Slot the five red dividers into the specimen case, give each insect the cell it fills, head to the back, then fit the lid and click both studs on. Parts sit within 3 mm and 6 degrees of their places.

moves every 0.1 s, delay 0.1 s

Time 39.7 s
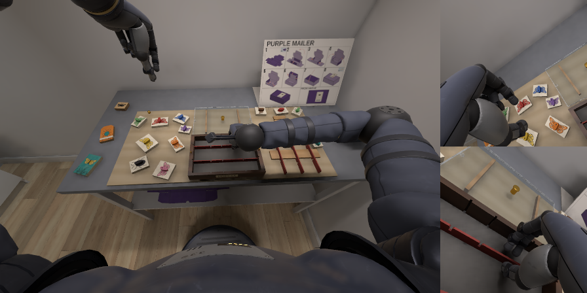C554 R513619341498600508496492600015t515532624i524563625m507562625r490542559l478541554e596564314 L460544338500600500508500400014t515474624i515434626m506456574r490460566l479461560e389520287

R520484493499514500500r500499505l500500503
R533486488499523500500i500499500r500499503l500500502
R543489484499530500500r500500501
R550491482498535500500r500500501e513491492
R552495481497537500500e515478492
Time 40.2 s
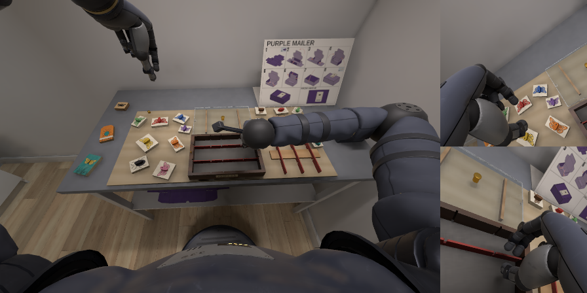C554 R526611336499600507528493596016t515531624i524563625m506563625r490540565l478539559e600561312 L460544338500600500508500400014t515474624i515434626m506456574r490460566l479461560e389520287

R552498481497537499500e517471491
R553502481497537500500e520473487
R554504481498537500500e522476482 Le500500500
R554506481498537500500e524477478
R552507481498537501500e525483474
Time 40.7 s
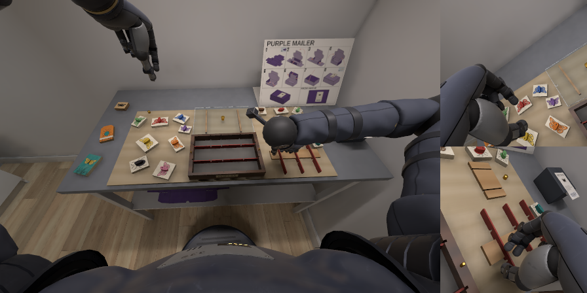C554 R555611326501600503583497556016t515531624i524562625m506563625r490540566l478539559e611549304 L460544338500600500508500400014t515474624i515434626m506456574r490460566l479461560e389520287

R545509483498533501500e523494474
R536512486498526501500e519503477
R523514492499516500500
R510514497500507500500
R503509499
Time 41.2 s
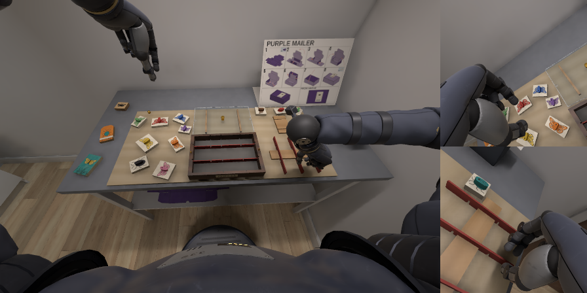C554 R576617319500600500600500507016t515531624i524562625m506563625r490540566l478539559e622546292 L460544338500600500508500400014t515474624i515434626m506456574r490460566l479461560e389520287

hold
hold
hold
R499510500t500504500i500496500m500496500
R499518500
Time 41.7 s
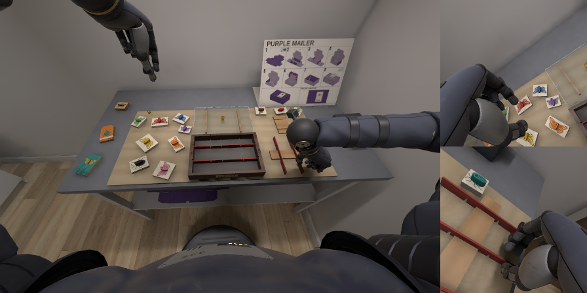C554 R577619318500600500600500506016t515531624i524562625m506563625r490540566l478539559e622547292 L460544338500600500508500400014t515474624i515434626m506456574r490460566l479461560e389520287

R500514500i500496500m500496500
Rt500503500i500496500m500496500
Rt500503500i500496500m500496500
Rt500503500i500495500m500496500
Rt500503500i500495500m500496500
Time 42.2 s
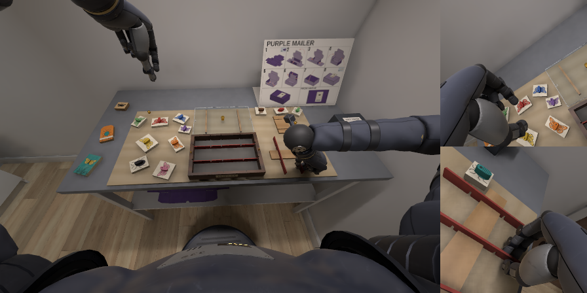C554 R577624318500600500600500506003t515537624i524555625m506556625r490540566l478539559e621549293 L460544338500600500508500400014t515474624i515434626m506456574r490460566l479461560e389520287

Rt500504500i500496500m500496500
Rt500503499i499499499m500499499
Rt501509497i499496498m500497498r500500498l501500498
R500497500t502515494i498493497m499495497r500500497
R500492500t501515494i498492497m499494497r500500497l501501497
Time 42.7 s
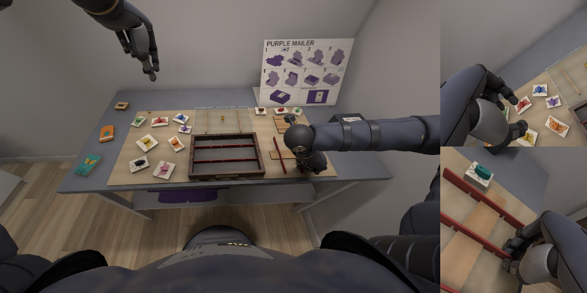C554 R577624318500600500600500506000t515539624i524553625m507553625r490540565l479539558e622549293 L460544338500600500508500400014t515474624i515434626m506456574r490460566l479461560e389520287

R500484500t501515494i498491496m499492496r500500497
R499477500500499499500r500500497l501500498
R495472502500494500500r500500497l500500498
R489470505499487501500i498492497r500500497l500500498e498485500
R479477508499476501500e493484506
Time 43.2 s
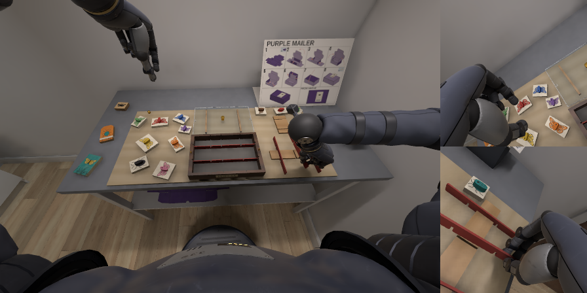C554 R575613319500600500599500512000t515540624i524552625m506553625r490540560l479540555e622546292 L460544338500600500508500400014t515474624i515434626m506456574r490460566l479461560e389520287

R470487512500465501500m500493497r500501497l500501498e492488509
R467493514500460501500e492492508
R466495514499460501500
R466496514499460501500r499501499l500501499
R466497514499460502500
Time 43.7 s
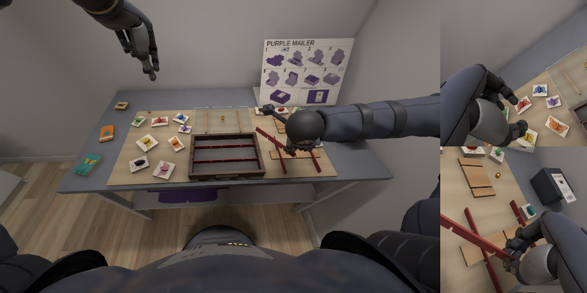C554 R559606325499600497570502571000t515540624i524552625m507553625r490541557l478541552e619540295 L460544338500600500508500400014t515474624i515434626m506456574r490460566l479461560e389520287

R466497514499459502500e501496498
R466498514499459502500r500501499l500500499e501495498
R466499514499460501500e501497500
R466499514499460501500e498499502
R466499515499460501500e497499504
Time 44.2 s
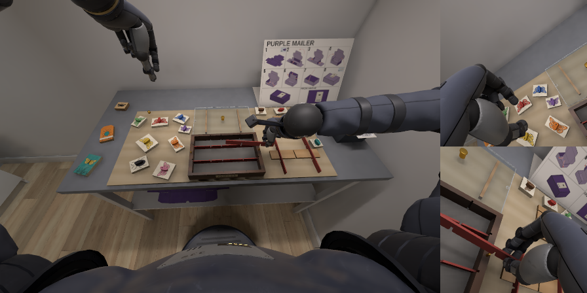C554 R540605333501600494501506600000t515540624i524552625m507553625r490542556l478542551e618538296 L460544338500600500508500400014t515474624i515434626m506456574r490460566l479461560e389520287

R466500514499459501500e493498507
R466501514499459501500e489497511
R466501514498460501500
R465502514498460501500
R465503514499460500500
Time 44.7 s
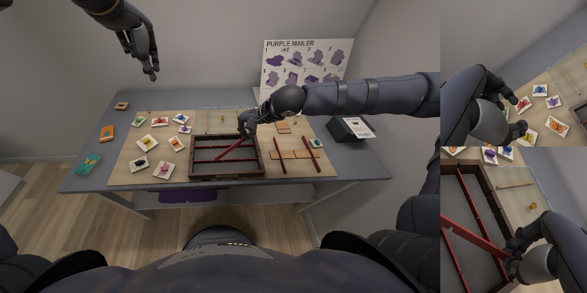C554 R522606340507600494432509572000t515540624i524552625m507553625r490542556l478542551e612536302 L460544338500600500508500400014t515474624i515434626m506456574r490460566l479461560e389520287

R466504515499460500500
R466505514499461500500
R470506512500465501500
R476507509500470500500
R483507506500479500500
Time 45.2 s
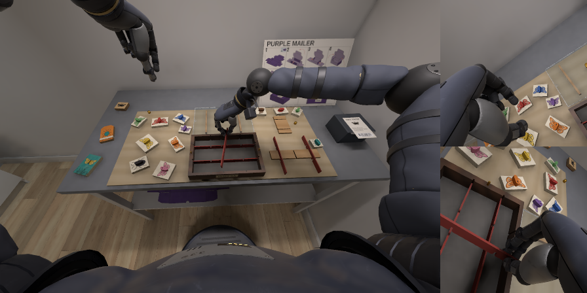C554 R504608347511599498401511511000t515540624i524552625m507553625r490542556l478542551e596541314 L460544338500600500508500400014t515474624i515434626m506456574r490460566l479461560e389520287

R489507504501487500500e484507508
R495505502501493500500t503515495m499492496r500501500
hold
hold
hold
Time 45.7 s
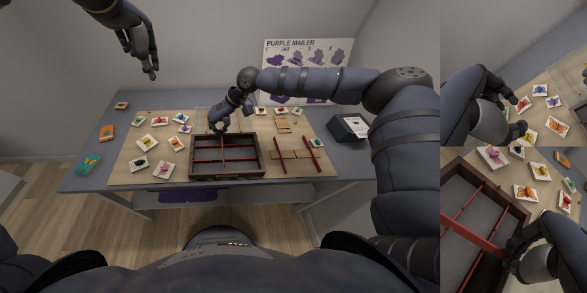C554 R500610348511599501401511493000t516540624i524553625m506553625r490543556l478542551e588545318 L460544338500600500508500400014t515474624i515434626m506456574r490460566l479461560e389520287

R501500500500501501500
R502500501500502503500
R502500500501502504500
R501502497502501502500
R500503495503500500500
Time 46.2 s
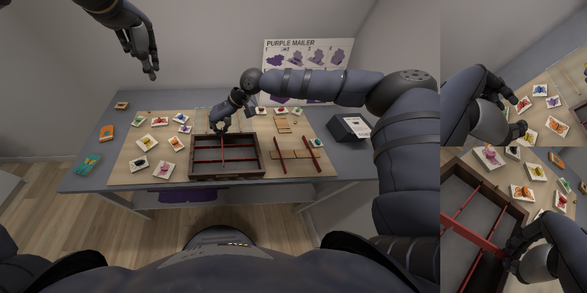C554 R500610348507600501400507495000t516540624i524553625m506553625r490543556l478542551e590546318 L460544338500600500508500400014t515474624i515434626m506456574r490460566l479461560e389520287

R499503495503499500500
R500503495503499501500
R500504496503499501500
R501504498
R500503499502502500500
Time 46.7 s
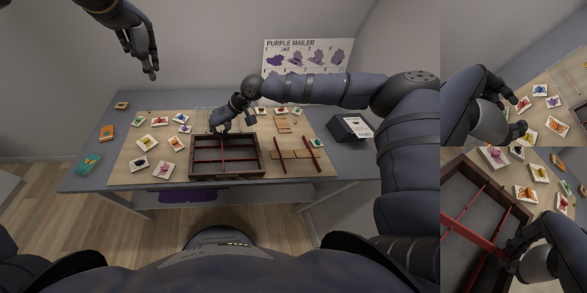C554 R500612346507600507400507494000t516540624i524553625m506553625r490543556l478542551e592546317 L460544338500600500508500400014t515474624i515434626m506456574r490460566l479461560e389520287

R498501499502505500500
R498501499501507500500
R499501500500507500500
R500503500498502500500
R501504500497496500500
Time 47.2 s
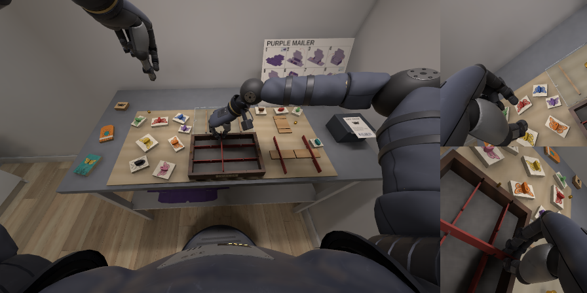C554 R500613346507599508400507503000t515540624i524552625m507553625r490543556l478542551e592545316 L460544338500600500508500400014t515474624i515434626m506456574r490460566l479461560e389520287

R502504499496495500500e498503501
R501503499497497500500e498501501
R499502499498497500500
R497502499498497500500
R496503499498497500500
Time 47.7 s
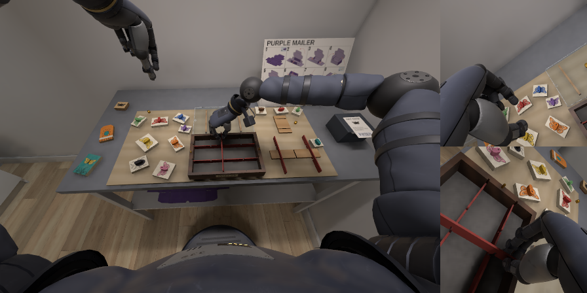C554 R500614346507600503400507496000t515539624i524552625m506553625r490543556l478542551e591546317 L460543338500600500508500400014t515474624i515434626m506456574r490460566l479461560e389520287

R496503499498497500500
R500503499499499503500
R504502500499502508500
R505503501499502510500
R505505501499501510500
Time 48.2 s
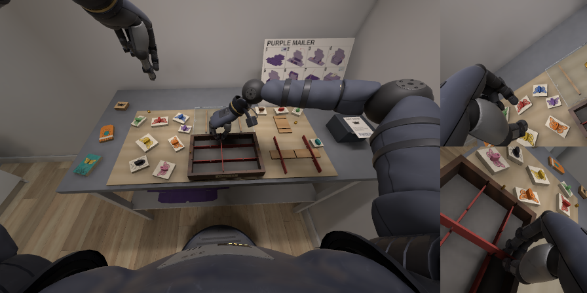C554 R500616346499600500400499495000t516539624i524552625m506553625r490543556l478542551e593550317 L460543338500600500508500400014t515474624i515434626m506456574r490460566l479461560e389520287

R504506501500501508500
R503507501
R502506501
R501506500
R501506500 L501500500
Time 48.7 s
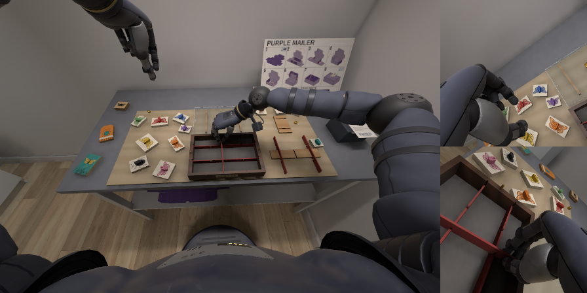C554 R500619346490600500401490496000t516540624i524553625m506553625r490543556l478542551e597556314 L460543338500600500508500400014t515474624i515434626m506456574r490460566l479461560e389520287

R501507500
R501507500
R501506500
R501505501
hold
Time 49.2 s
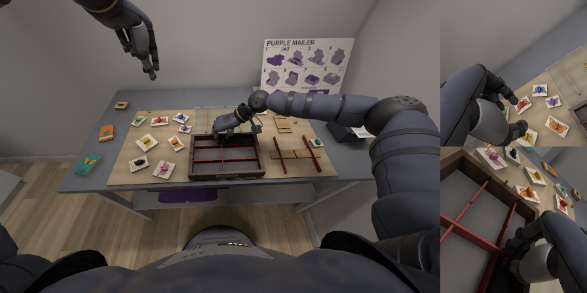C554 R500622346491600500401491495000t516540624i524553625m506553625r490543556l478542551e597558314 L460543338500600500508500400014t515474624i515434626m506456574r490460566l479461560e389520287

R501501500
hold
L500500500
Rt501509497i498495498m499495498
R501500500t500502500i500499500m500499500
Rt500499500i500501500m500501500
R500499501t500498500i500502500m500502500
R500499500t500496499i500504499m500503499
Rt500493500i501508500m500506499r500499501l500499501
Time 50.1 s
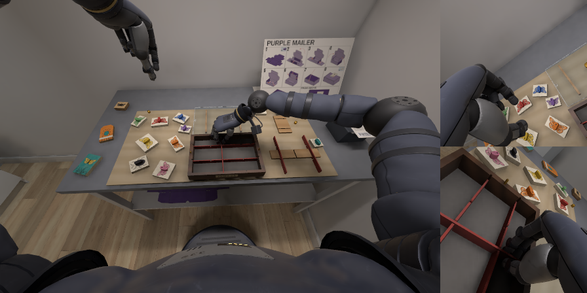C554 R500622346491600500401491496002t516538624i524555626m506556626r490543556l478542551e597558314 L460543338500600500508500400014t515474624i515434626m506456574r490460566l479461560e389520287

R500497500i500507500m500507500r500500503
R500495500r500499504l501498505
R500491500r500497505l501499504e501492500
R500484500r500498506e501490500
R504479499r500499505l500500502e505488498
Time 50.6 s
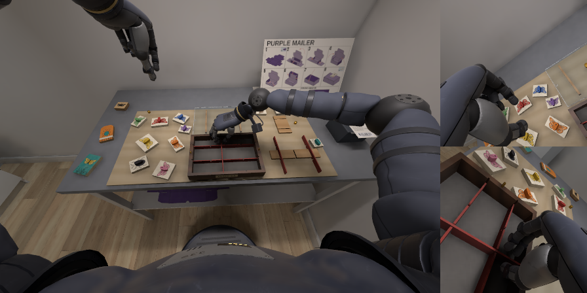C554 R500619346491600500401491496016t516532624i524563625m506563625r490540561l478540555e597557314 L460544338500600500508500400014t515474624i515434626m506456574r490460566l479461560e389520287

R516478497e514489492
R531481495499500499500r500500502l500500502e525490484 L500499500
R546487494e533494476
R554494492500499498500l500500502e535500471
R556497493500499498500e535498468
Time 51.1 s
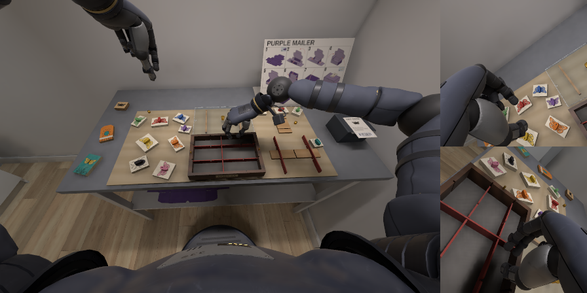C554 R516610344492600500400492496016t516532624i524563625m506563625r490540566l478540558e607552307 L460544338500600500508500400014t515474624i515434626m506456574r490460566l479461560e389520287

R557500492500500498500l501500501
R557501492499500498500
R556501492499499498500
R557502493500499498500e521498468
R557503492500500498500
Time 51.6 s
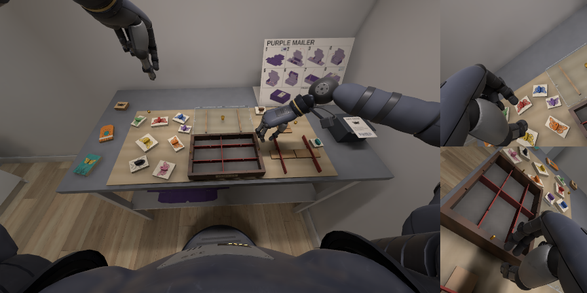C554 R547610340495600500400495495016t516532624i524563625m506563625r490540566l479540559e625552289 L460543338500600500508500400014t515474624i515434626m506456574r490460566l479461560e389520287

R556504492499500498500
R556506492499500497500
R556506493
R553508493500499498500
R546509494500499498500
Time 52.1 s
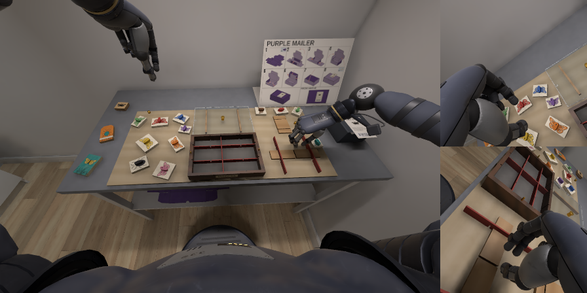C554 R579613336498600500400498495016t516531624i524563625m506563625r490540566l479540559e634552272 L460544338500600500508500400014t515474624i515434626m506456574r490460566l479461560e389520287

R535511495
R520513497
R508511499500500499500
R501506500
hold
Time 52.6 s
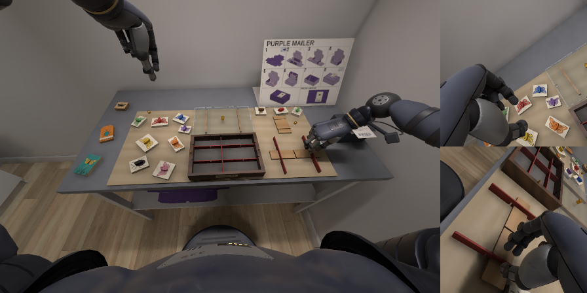C554 R592619335500600500400500494016t516531624i524563625m506563625r490540566l479540559e635553266 L460544338500600500508500400014t515474624i515434626m506456574r490460566l479461560e389520287

hold
hold
R500508500t499505500i500495500m500495500
R500515501
R500512500t500505500i500495500m500495500
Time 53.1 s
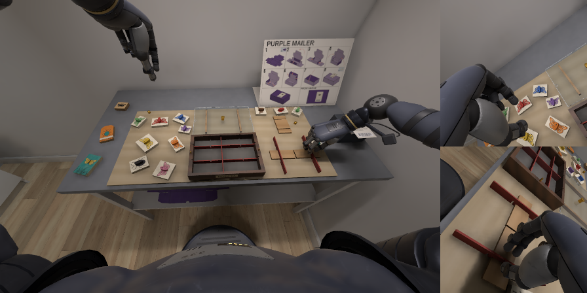C554 R592621335500600500400500494011t515534624i524560626m506560626r490540566l479540559e635553267 L460544338500600500508500400014t515474624i515434626m506456574r490460566l479461560e389520287

Rt500504500i500494500m500495500
Rt500504500m500495500
Rt500505500i500494500m500494500
R500501500t500506500
Rt501506498i499497499m500498499
